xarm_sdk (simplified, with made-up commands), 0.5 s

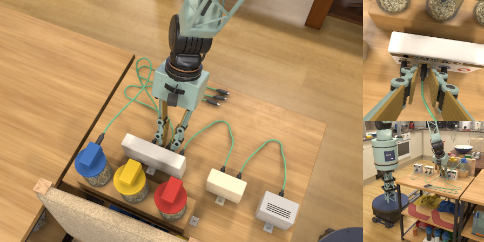R 742 310 808, -20 41 -89, 89 45 1, 22. Base. Camera 381 518 1795, 36 -25 -90, -63 -78 -3
arm.set_servo_cartesian([742.4, 310.3, 808.2, 179.6, -27.1, 117.0])
arm.set_gripper_position(106)
base.move(0.0, 0.0, 0.0)

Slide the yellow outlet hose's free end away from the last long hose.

arm.set_servo_cartesian([757.6, 268.1, 850.1, 179.9, -27.5, 122.8])
arm.set_gripper_position(270)
base.move(-0.1, 0.2, 0.0)
